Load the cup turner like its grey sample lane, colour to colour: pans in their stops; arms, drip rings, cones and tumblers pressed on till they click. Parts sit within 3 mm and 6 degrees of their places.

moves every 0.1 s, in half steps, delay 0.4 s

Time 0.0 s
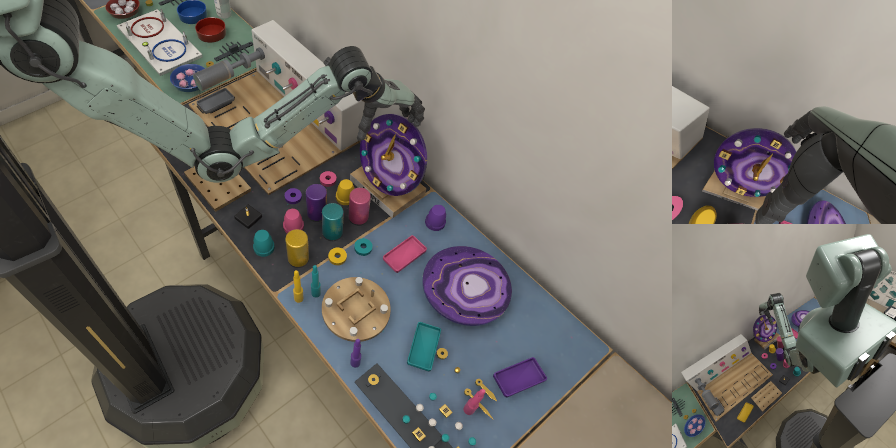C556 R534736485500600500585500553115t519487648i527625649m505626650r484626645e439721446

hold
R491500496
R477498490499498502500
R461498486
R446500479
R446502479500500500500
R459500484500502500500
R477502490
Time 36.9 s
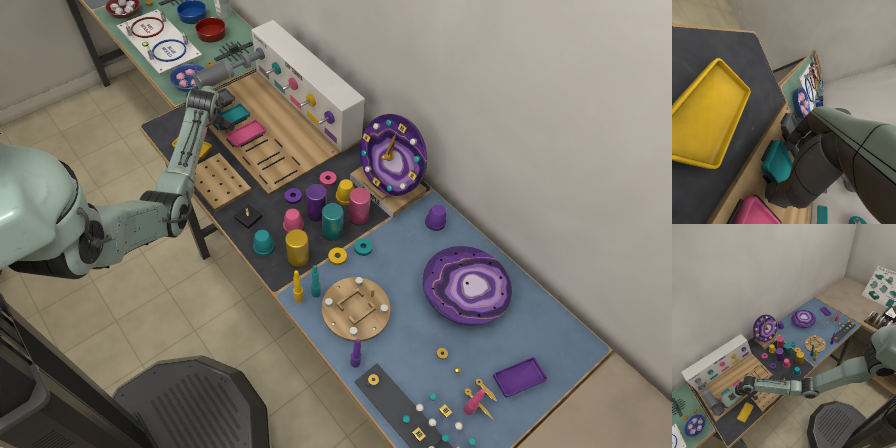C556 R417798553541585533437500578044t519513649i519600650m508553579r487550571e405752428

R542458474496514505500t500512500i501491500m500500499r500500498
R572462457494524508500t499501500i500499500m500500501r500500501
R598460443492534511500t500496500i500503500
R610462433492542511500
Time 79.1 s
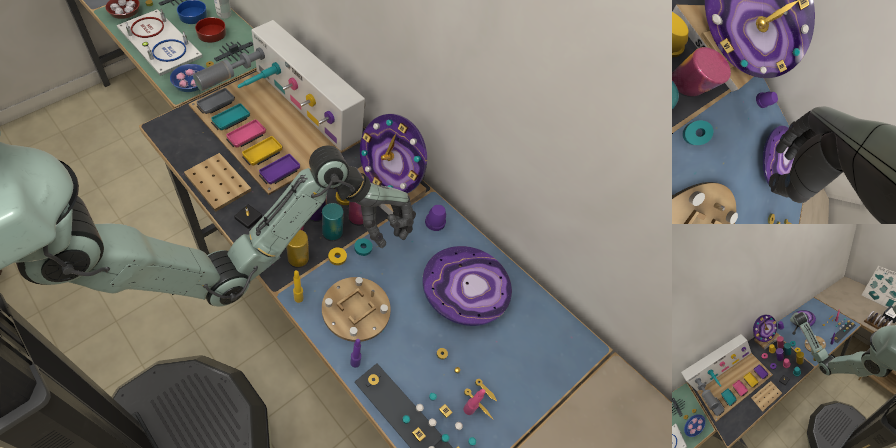C556 R541765416517587454589506546034t520529648i531583650m508583650r487549579e445760390

R569486361523560490500
R564488361522558487500
R563488359519556484500
R558488359518556483500
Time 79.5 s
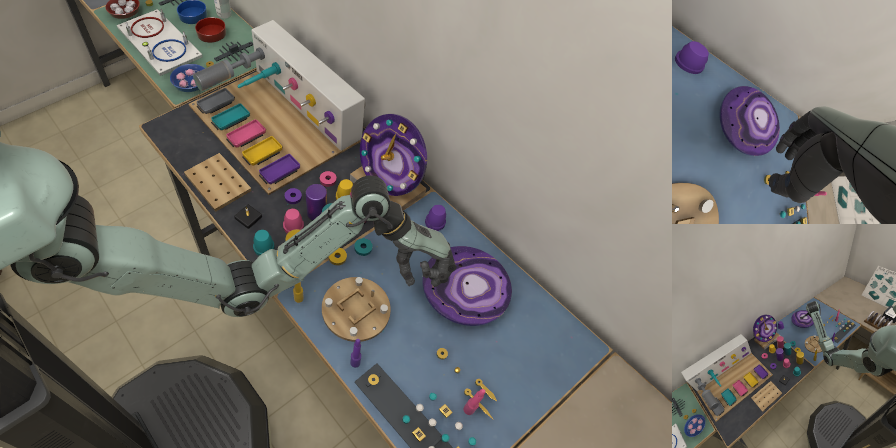C556 R556763387501595467600499501034t520529648i531583650m508583650r487549579e457755380

R554490361519554482500
R545498376516546482500
R537508398512538484500
R523520435507524488500
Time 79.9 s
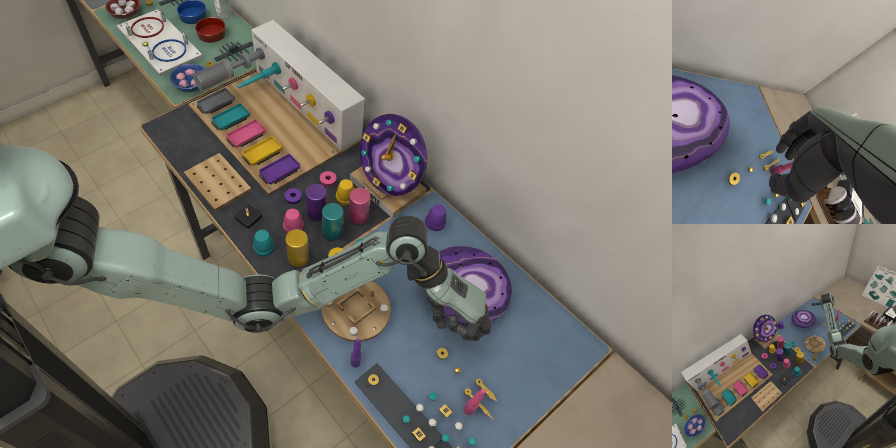C556 R570760357500599483590493458034t520529648i531583650m508583650r487549579e466749368

R512530471500510493500
R503522492498504496500
hold
hold
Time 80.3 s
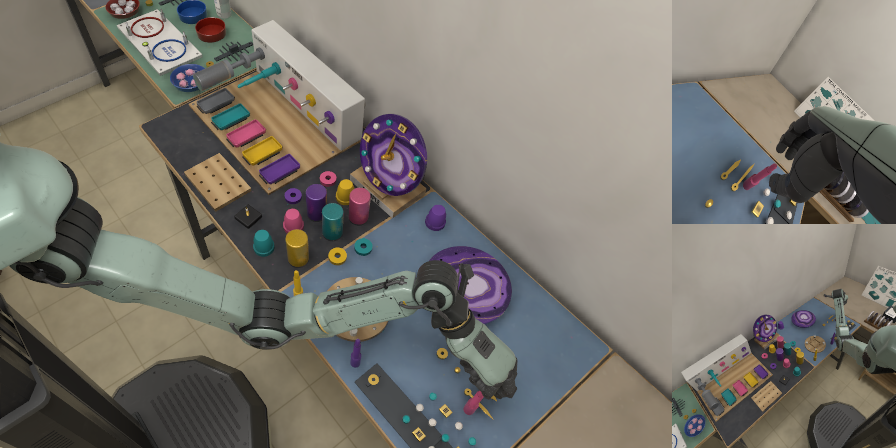C556 R578762335507600493574490433034t520529648i531583650m508583650r487549579e470745359

hold
hold
R502516501
R503536502
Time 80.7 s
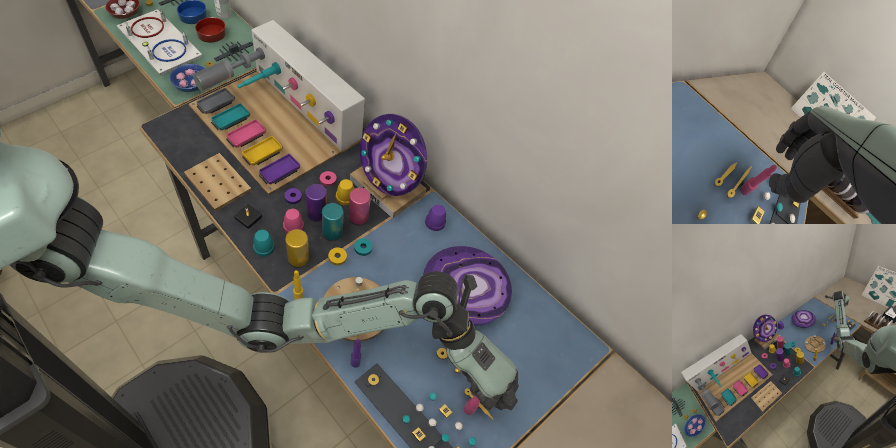C556 R578765334509599492573488432034t520529648i531583650m508583650r487549579e469746359

R502558501
R500572500
R497578500
R499572502
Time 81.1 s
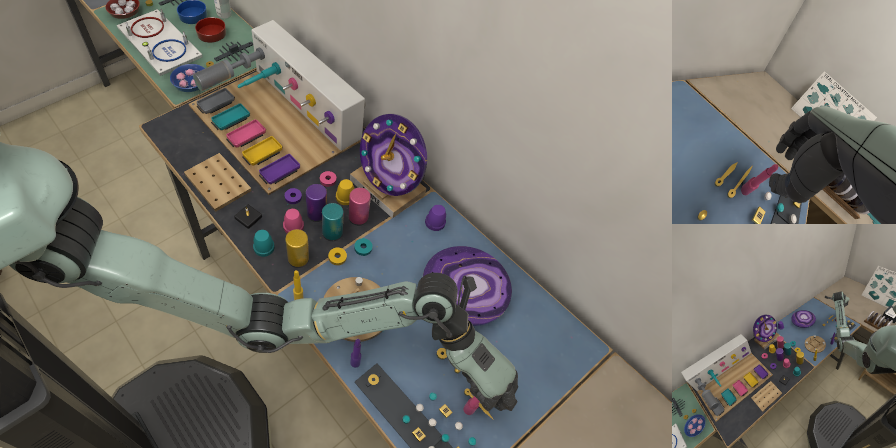C556 R578769334509599492573488432034t520529648i531583650m508583650r487549579e468747359

R500556500
R500536500500500500500
R500516500
hold
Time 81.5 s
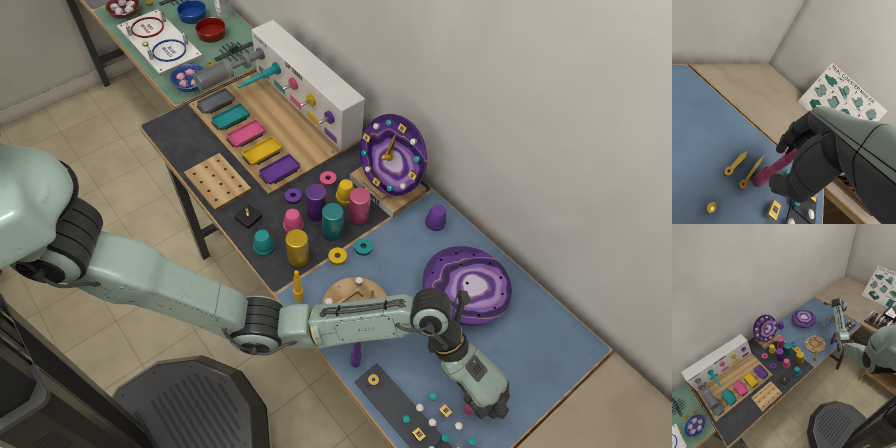C556 R578785334508599492573489432034t520529648i531583650m508583650r487549579e465751359

hold
Ri500499500m500498500
Rt500504500i500495500m500495500
hold
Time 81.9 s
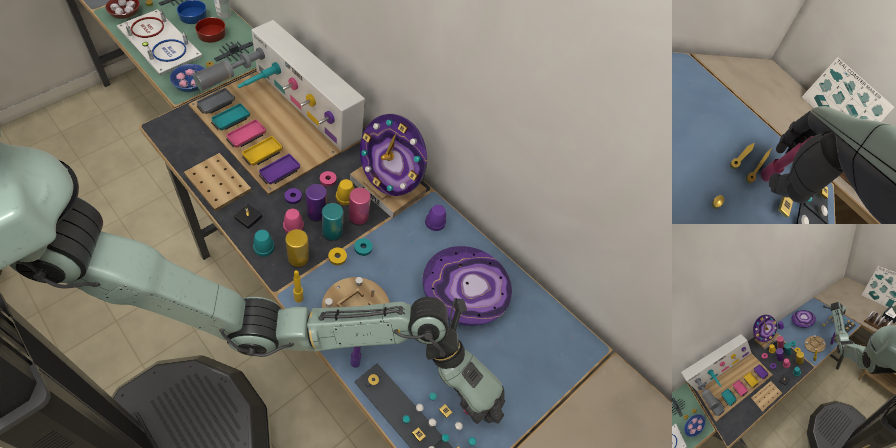C556 R578790334508599492573489432034t520529648i531583650m508583650r487549579e464751359

Ri500495500m500495500
Rt500503501i500495500m500495500
Ri500495500m500495500
Rt500504500i500495500m500495500
Rt500505500i500495500m500495500
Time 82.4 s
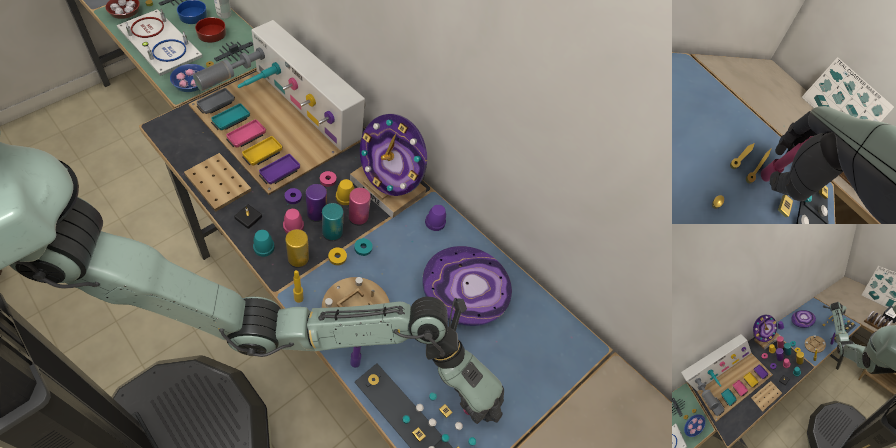C556 R578790334508599492573489432026t520533648i531578650m508577650r487549579e464751359

Rt500506500i500495500m500495500
Ri500495500m500495500
Ri500495500m500498500
Rt500500499m500500499
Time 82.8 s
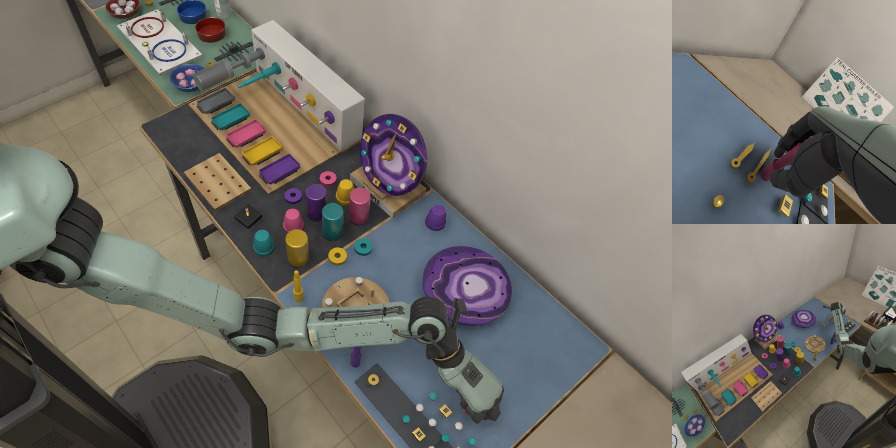C556 R578790334508599492573489432015t520537649i531572650m508571650r487549579e464751359

Rt500510497i499496498m499495497r500500499
Rt501519494i498494497m499492496r500500496
R500498500
R500482500m500491496r500500496
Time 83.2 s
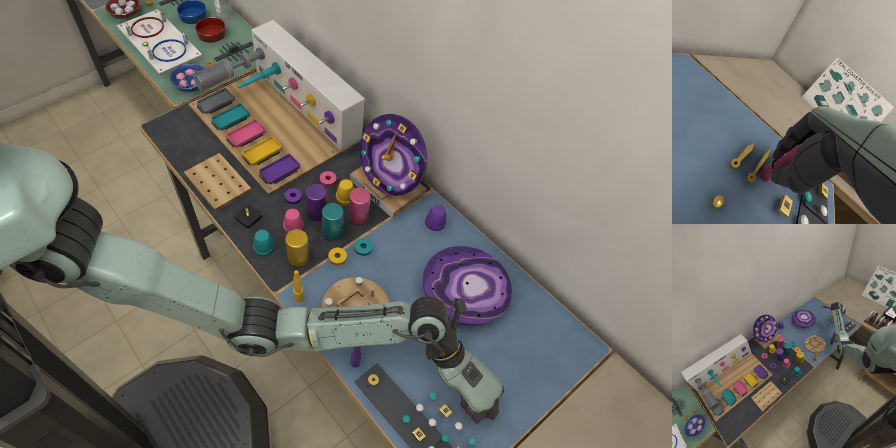C556 R578790334508599492573488432010t520539649i531567651m508569650r487549579e464751359

R499466504499498502500t502515495i499493497r500500497
R491462526494488505500m499490495r500500497
R482470551489478512500r500501497
R471478583484466515500t502516495i499492497m499489495r500501497
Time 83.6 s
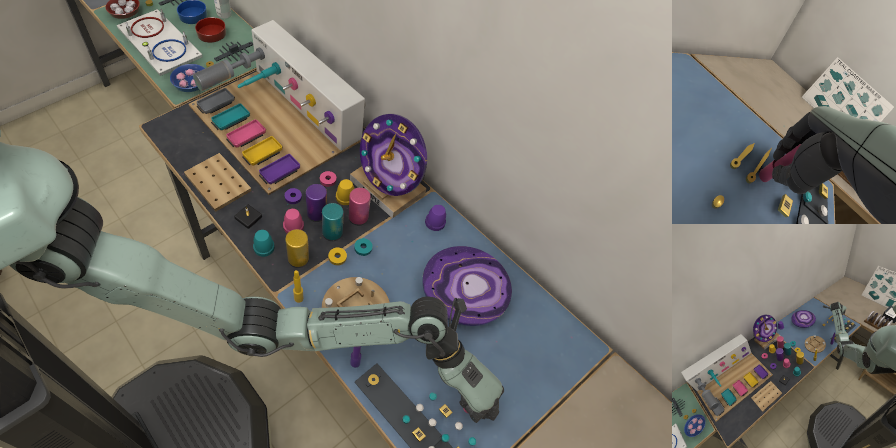C556 R578789334508599492573489432007t519542648i530568650m508569650r487549575e464751359

R461482606478458519500t502518495i498491497m500488495r500501497
R456486619477454520500t502515495i498492497m500489495r500501497
R455484624477450520500t502517494i498491497m499488494
R453486622476450519500t502520493i498490496m499487493r500501498
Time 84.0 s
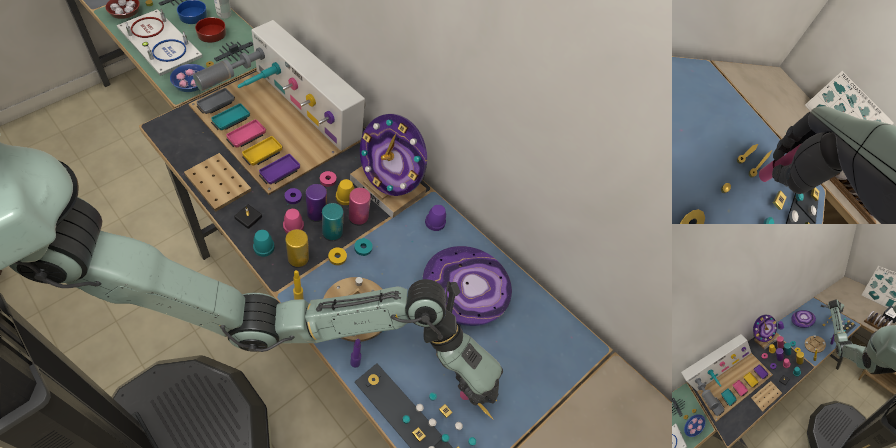C556 R574782345503599485584489446007t520543648i531568650m507569650r487549571e463753364

R452484621475450516500i498489496m499486493r500501499
R449486622476448515500
R447484620476448515500
R446484619478448513500
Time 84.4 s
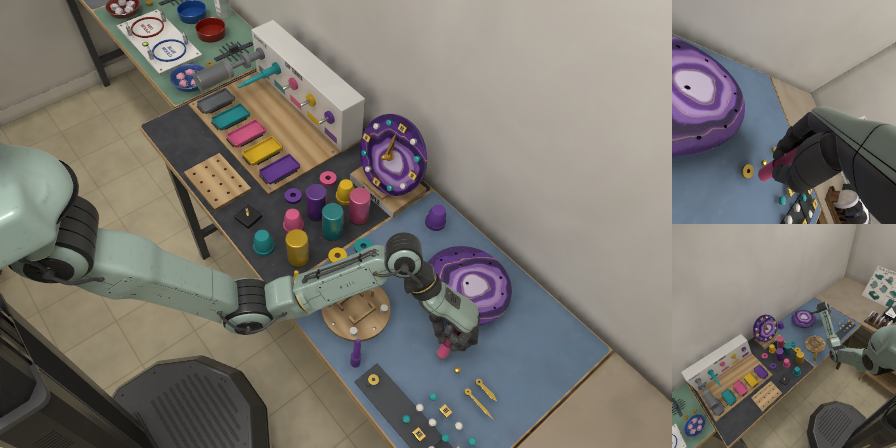C556 R564778371498594467598495481006t520543648i531568650m508569651r487551568e457756375

R445484621476448512500
R441484619476448509500
R440482617477448508500
R437484615477448508500
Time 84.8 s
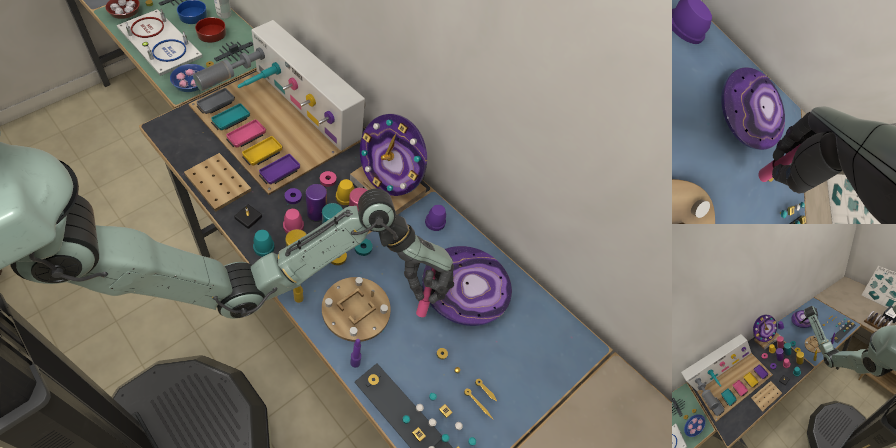C556 R553774397506586450598506521006t520543648i531567650m508569651r487551568e450758385

R437484615475446506500
R435486614475446504500
R432486611476446502500
R429488609477446500500
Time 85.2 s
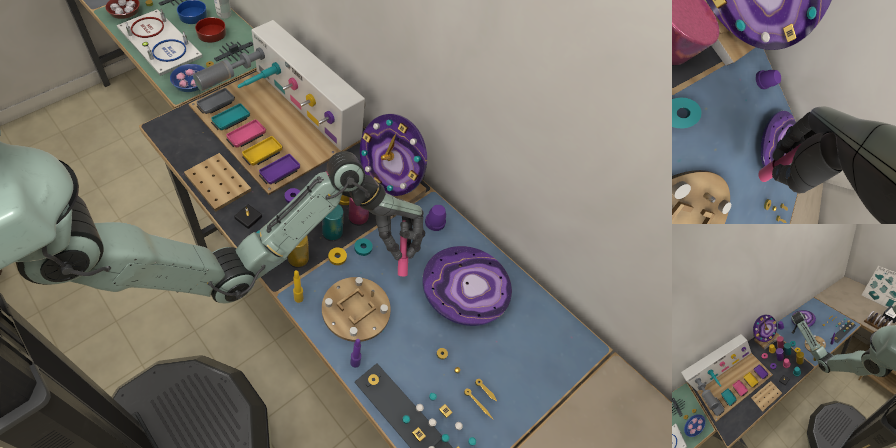C556 R541770422524576440581519555006t520543648i531567650m508569651r487551568e443759395

R428488606476448499500
R429490605475446496500
R428492603476446495500
R425494601476448495500
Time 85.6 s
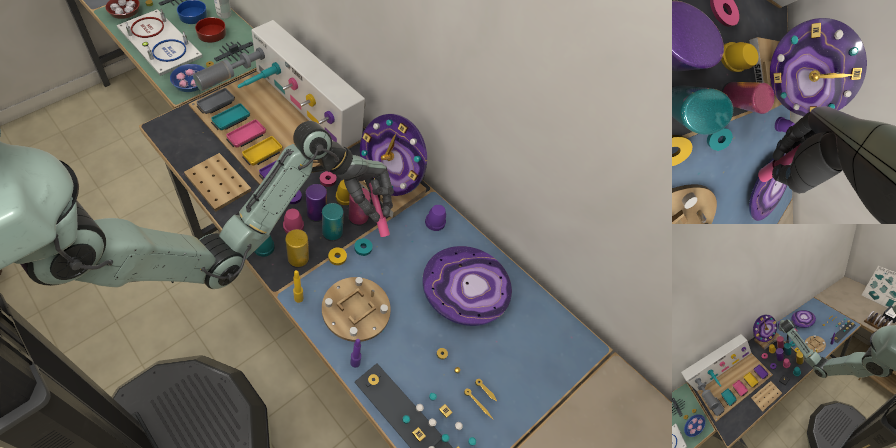C556 R527766447548565441552533579006t520543648i531567650m508569651r487551568e436760403

R423494600478446493500
R421496599479446492500
R421500596478448489500
R419502595478448489500
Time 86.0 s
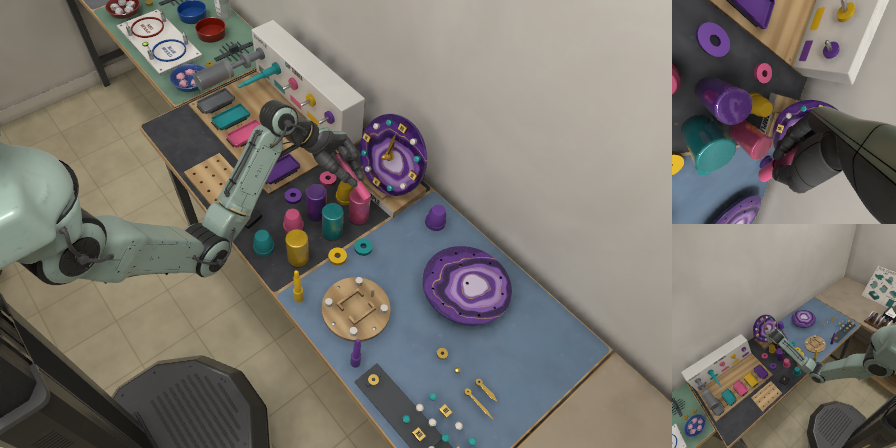C556 R511764471572552454519548585006t520543648i531567650m508569651r487551568e427759411

R417504591478448486500
R417506588479448484500
R415510587481448486500
R414512585482448484500
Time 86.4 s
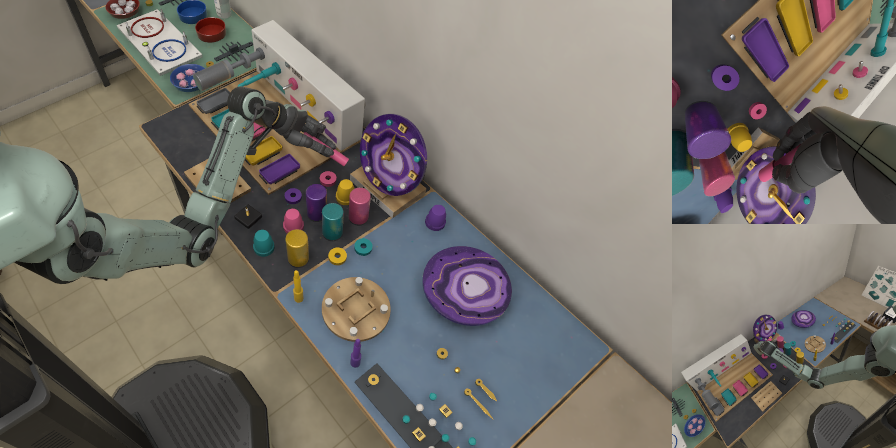C556 R494763494590539480490562577006t520543648i531567650m508569651r487551568e419759416

R415516584482448481500
R415522581482448481500
R416526579483450480500m499486492
R418532576484450478500
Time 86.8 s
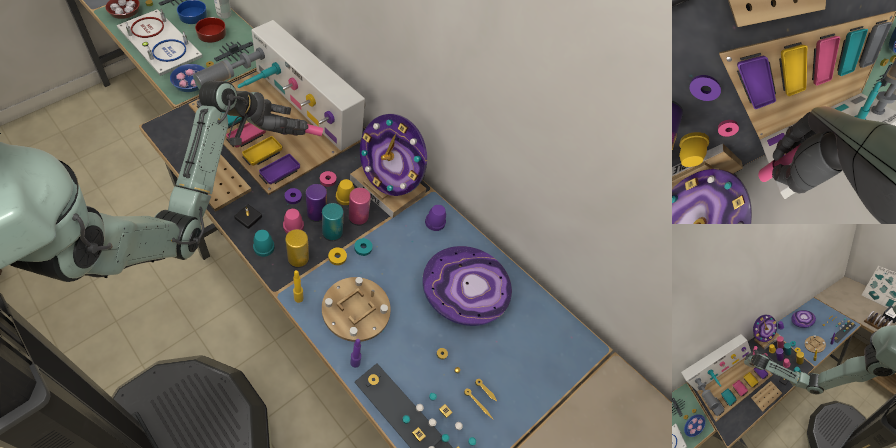C556 R476764515596527512471576558006t520543648i531567650m508569651r487551568e410759419

R425538574486450479500
R447536565488458483500
R472530554491470486500
R503518540495482494500
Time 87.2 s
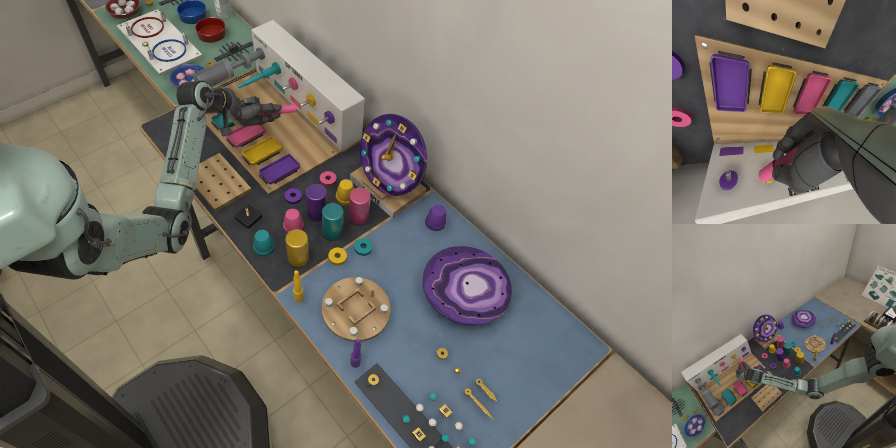C556 R456770535588515545467588534006t520543648i531567650m507569650r487551568e404758422

R520508527498492499500
R520500513
hold
Rt501517495i498491497
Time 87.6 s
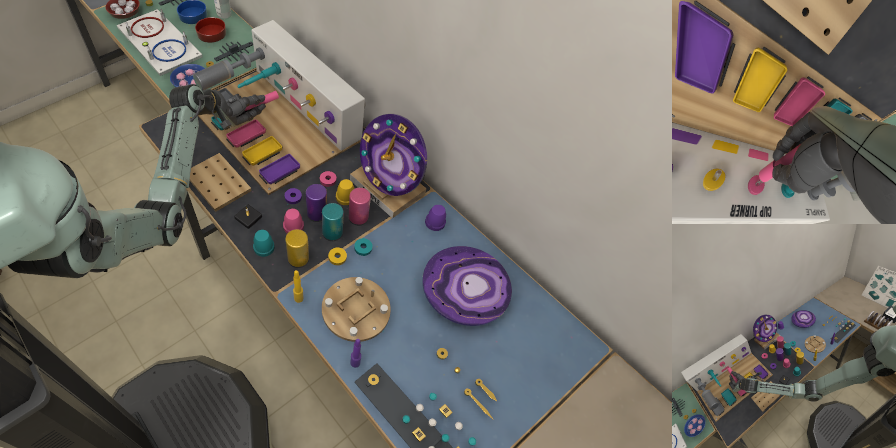C556 R448776548576511564471594520006t520543648i531567650m507569650r487551568e402755425

Rt501513496i498493497m501488494
hold
hold
R504500505499494502500m499488494
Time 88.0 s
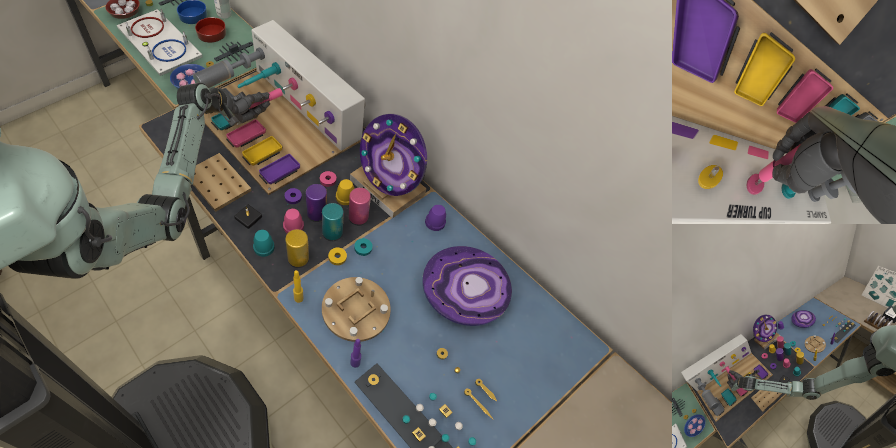C556 R451776550576510564470594520006t520543648i531567650m507569650r487551568e403754427

R507498510499490502500
R515498514499492502500
R521500516
R529500522500500500500
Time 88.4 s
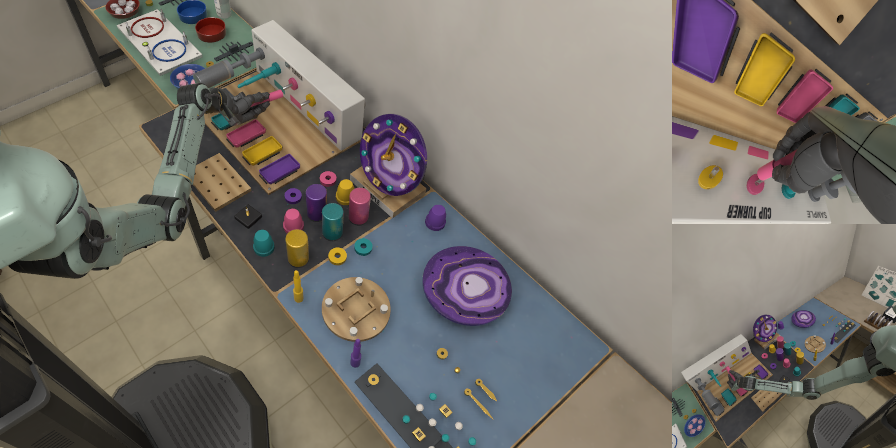C556 R451776550575511566470593519007t520542649i531566649m509569651r487551568e404754427

R538496529t502514496m499487493
R549498534t502518494i498492498m499489495
R559500541t503519493i498490497m499488494
R566500545t503519493
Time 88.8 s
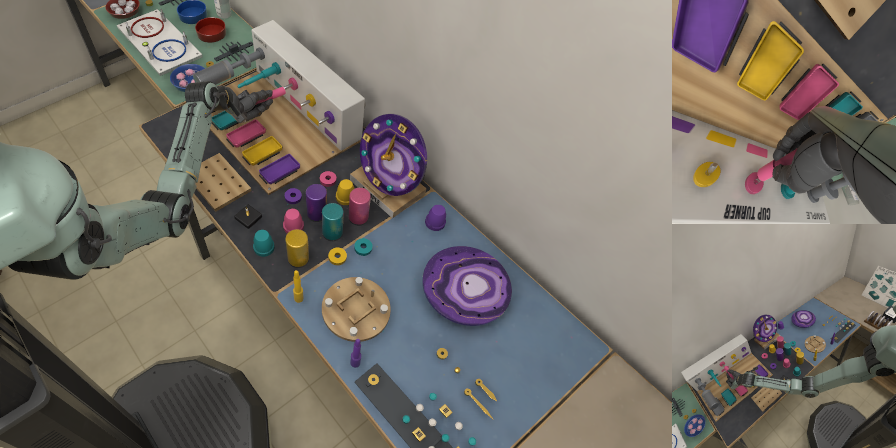C556 R453776553572512568468593517006t519543648i531567649m508569651r487551568e406752429

R508512509499500502500i497488496m499486493 B500500500
R508512509
hold
hold
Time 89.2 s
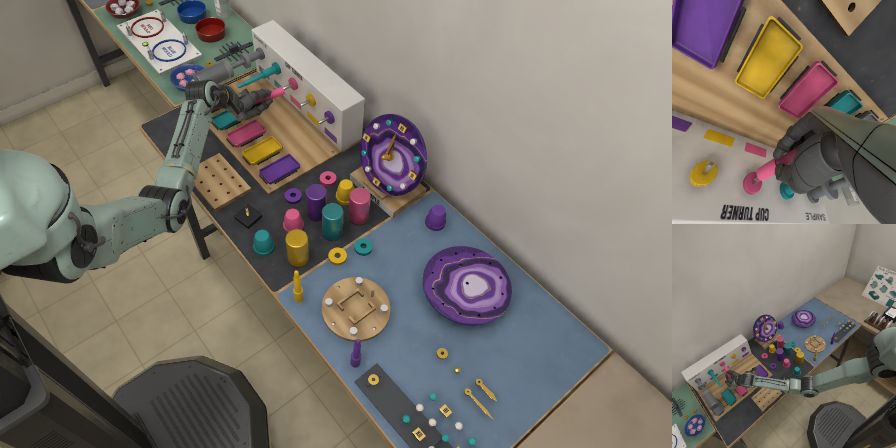C556 R453777554572513568468593516004t518547646i531569650m508571651r487551568e406750431

R513494510
R511496508
R508496506
R506498505
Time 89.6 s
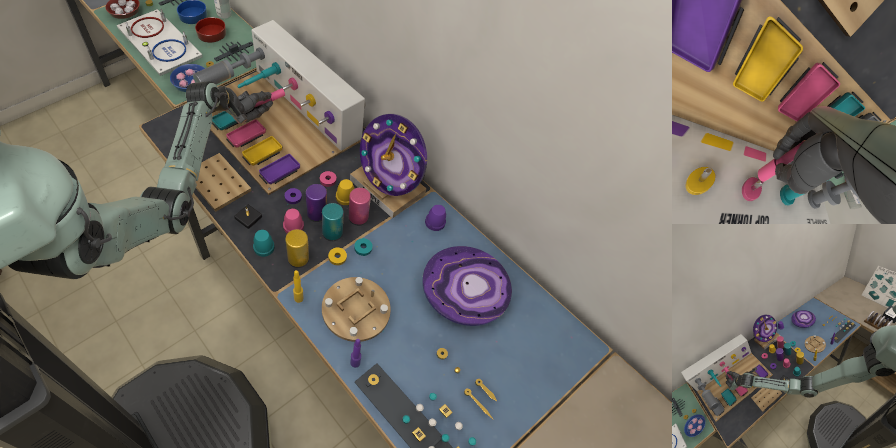C556 R453779554572514568467593516004t518547646i531570650m507571651r487551568e406751430

R506498502
R504498501
R503498500
R501498498
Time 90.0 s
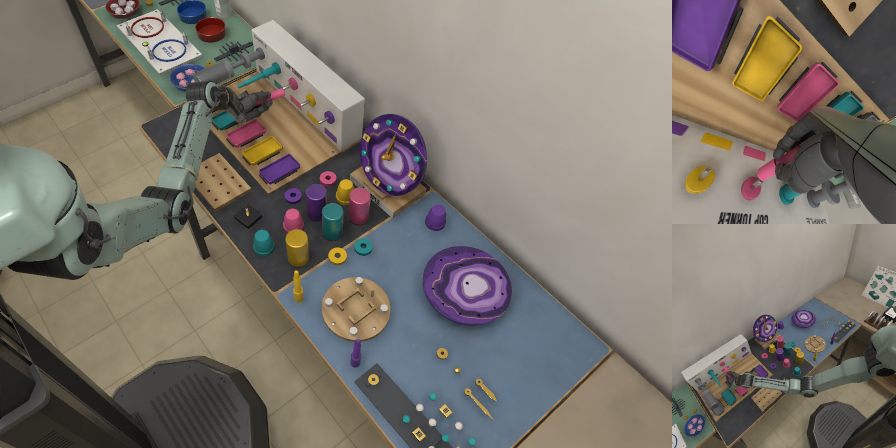C556 R452779554572514568467593516004t518547646i531570650m507570651r487551568e406751430

R495498494
R488498489t503515495i498489496m500488494
R486500489t503511497i498491497m501490495
R489500492
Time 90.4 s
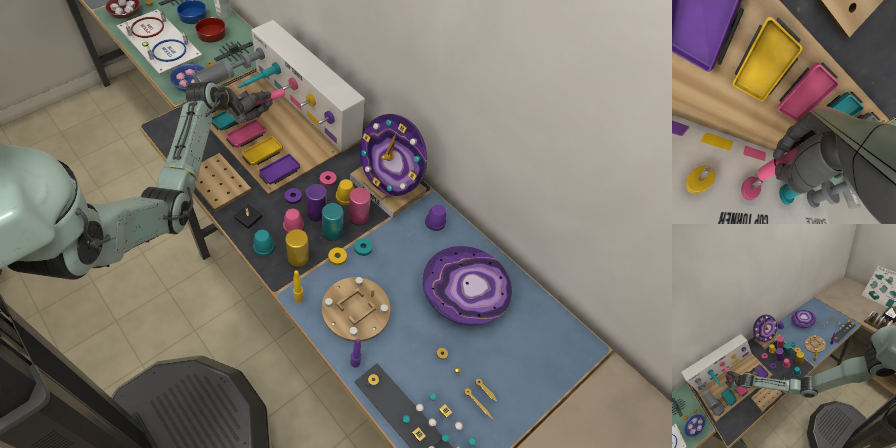C556 R452779554572514568467593516004t518547646i531569650m507570651r487551568e406751430

R494500495
Ri498492497
hold
hold
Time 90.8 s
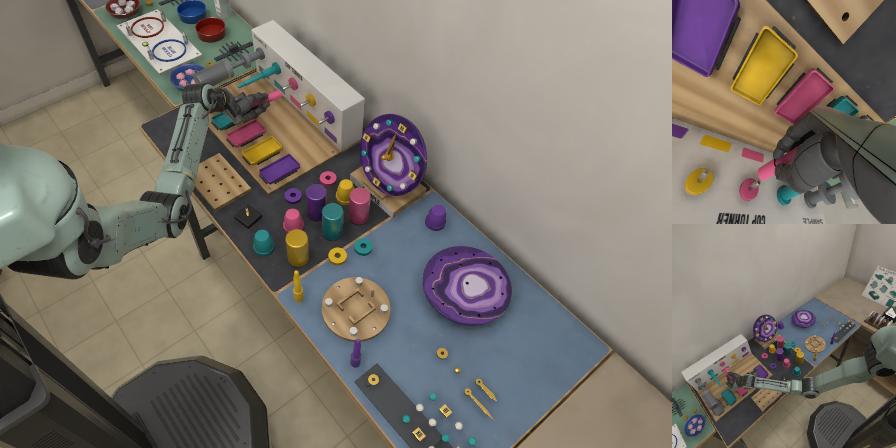C556 R450778552572514568467593516005t518546647i531569650m508570651r487551568e404753428

hold
R505494496500494500500
R512488494501486498500
R516484495501484498500
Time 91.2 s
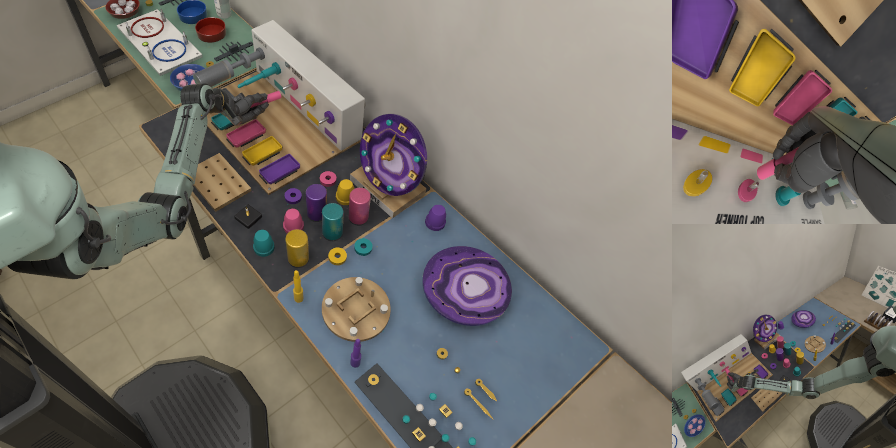C556 R450779552572514568467593516005t518546647i531569650m508571651r487551568e404753427

R517486498501486498500
R518492506501490498500
R519498514
R528498523
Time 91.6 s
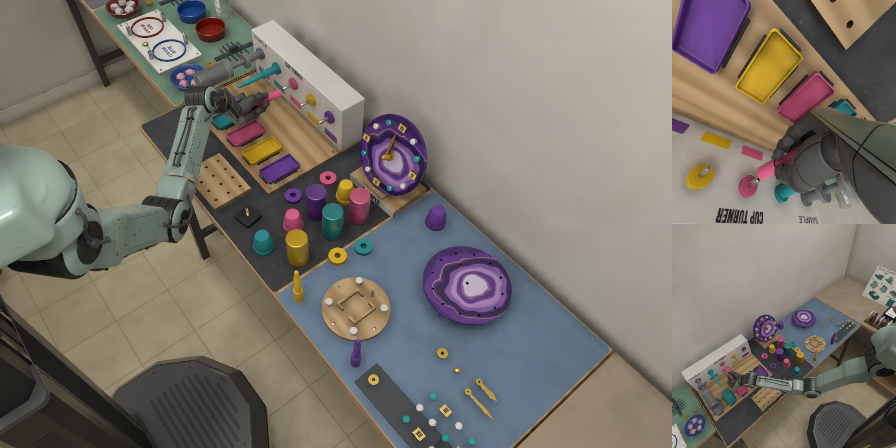C556 R451776551566513574467593513005t518546647i531569650m508571651r487551568e406755425

R534500525
R530500523t503515494m499489494
R526500519t504517494i498491497m499488494
R520500517t504518493i498490496m499487493
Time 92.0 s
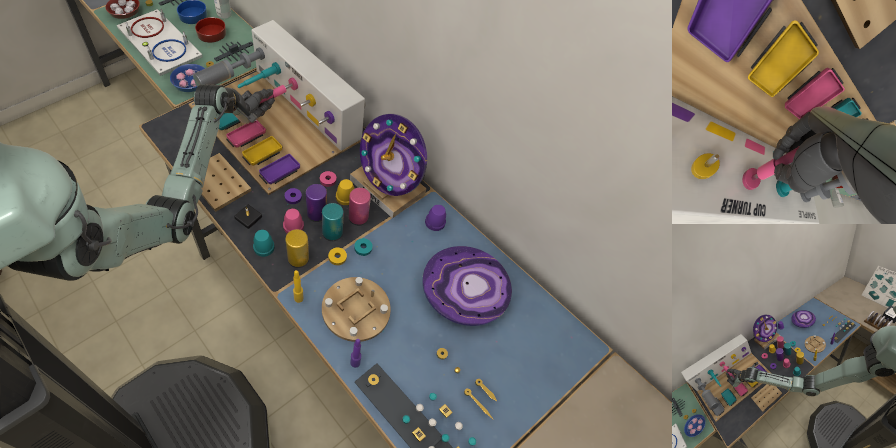C556 R456775554563512577467594513005t518546647i531569650m508571651r487551568e409753427

R523500520i497488496m500486494
R523500522
hold
R523500520
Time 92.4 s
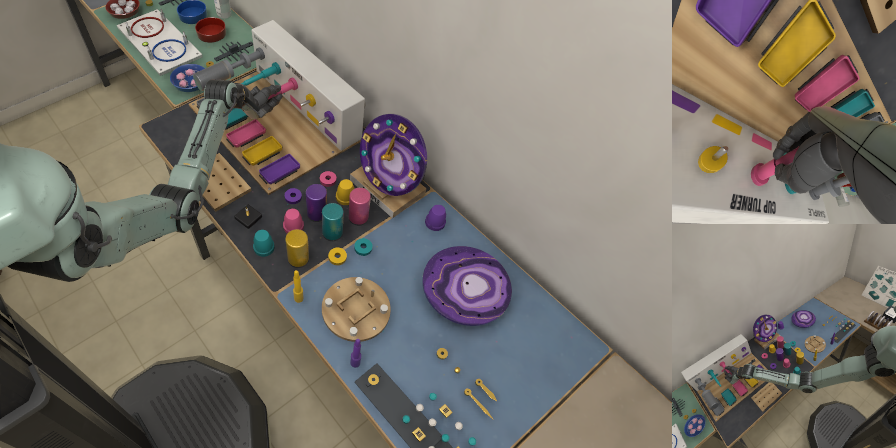C556 R460775557563512577467594512004t518546647i532569650m508570651r487551568e412749431

hold
R524500518
R514500511
R506500502
R500500500
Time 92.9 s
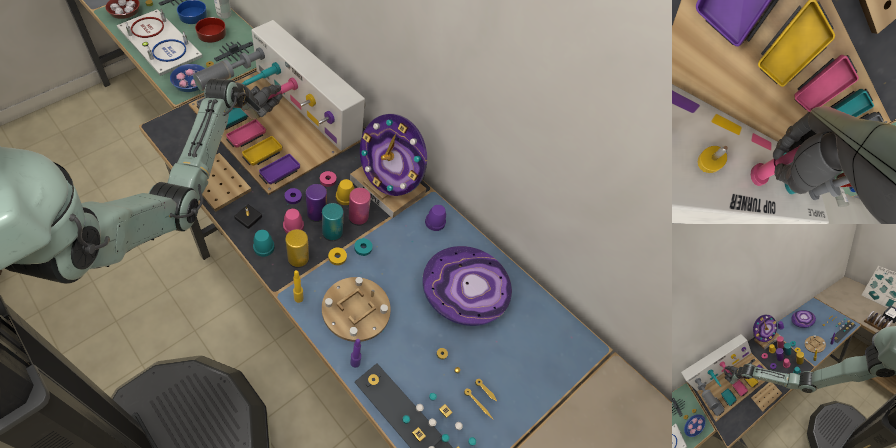C556 R460775558562513577466593512004t518546647i532569650m508570651r487551568e412749431

R498500496
hold
R501500496
R498500496
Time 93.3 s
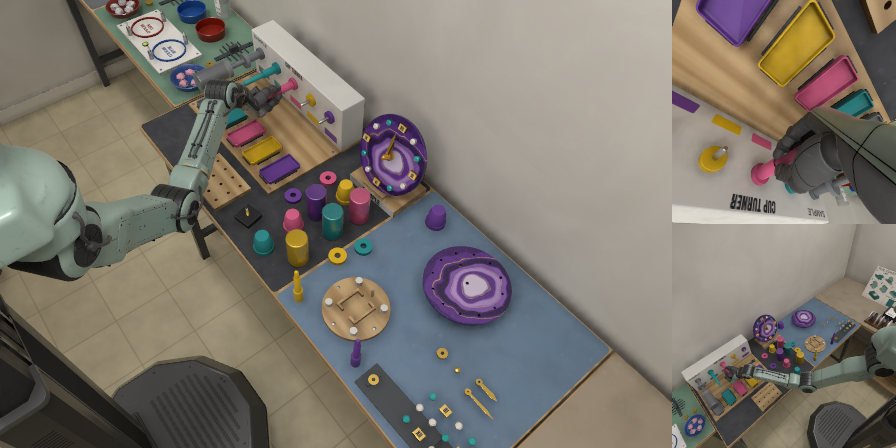C556 R460775557563512577466593512004t518546647i532569650m508570652r487551568e411750430

hold
Rt503514496i498491497m499490495
Rt501505499i499497499m500497498
Rt500499500i500501500m500501500
R498500496
Ri500501500m500501500
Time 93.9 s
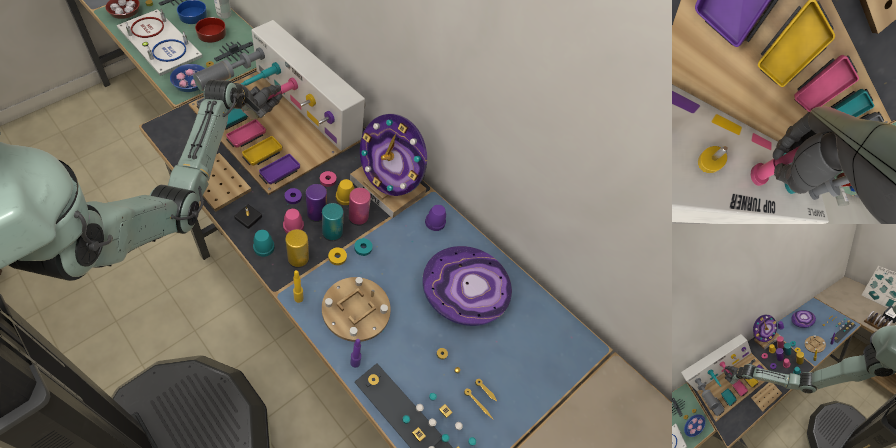C556 R460775557563512577467593513004t518546647i532569650m508570652r487551568e411750430

Rt500499500m500501500
Rt500497500i500503500m500503500
Rt501492500i499508499m500508498r500499503
Rt501488501i499511499m500510498r500498507
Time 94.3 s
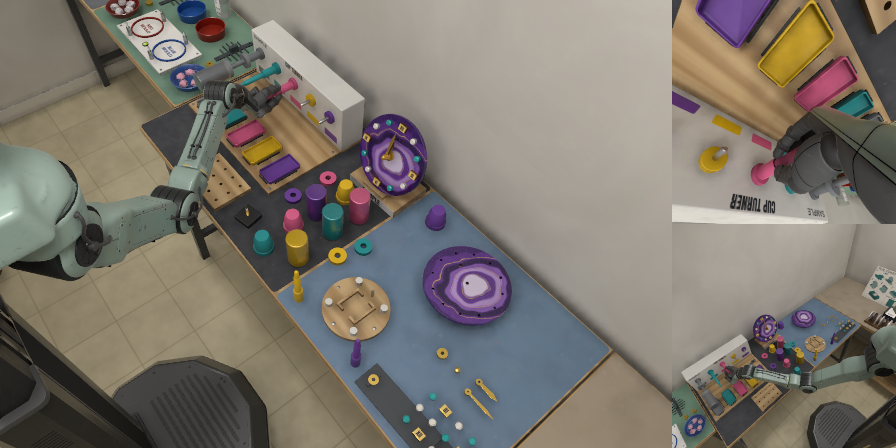C556 R460775557563512577467594513008t518544647i532570650m508572652r487551568e411750430

Rt501488501i499509500m500509499r500497508
Rm500504499r500499507
Rt501497500r500499505
R498498499
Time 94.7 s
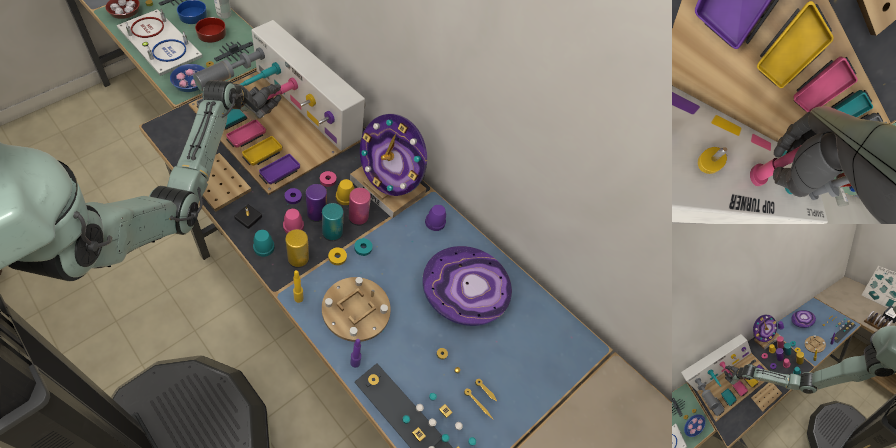C556 R459775557563512577467594513023t518537648i531578650m508579650r487550571e411750429

R489498492r500500502
R477500480t500500501
R458500466
R444500455
